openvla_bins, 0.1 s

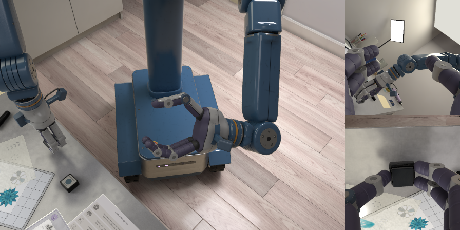R -313 63 844, 2 63 77, 74 51 -44, 28, tips 0 -23 145, 12 22 146, -12 22 146. L -32 17 622, -92 -13 -36, 22 -95 -22, 60, tips 0 39 146, 12 -38 147, -12 -38 147. Camera 745, 0 -63 -78

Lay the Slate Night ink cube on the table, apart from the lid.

128 130 132 128 128 128 26 128 128 128 128 128 128 128 128 128 128 128 128 128 128 128 122 128 128 128 128 128 128 128 128 128
